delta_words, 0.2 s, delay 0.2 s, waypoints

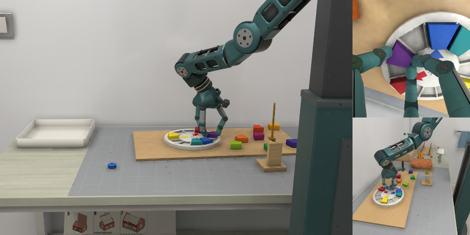R 108 456 1413, 0 100 0, -99 0 -13, 24, tips 0 -42 153, 8 5 153, -8 5 153. Base. Camera 497, 0 28 96, 100 -1 0

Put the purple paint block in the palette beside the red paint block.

R right 0 open 18t500481499i504502500m496502500 B500500500
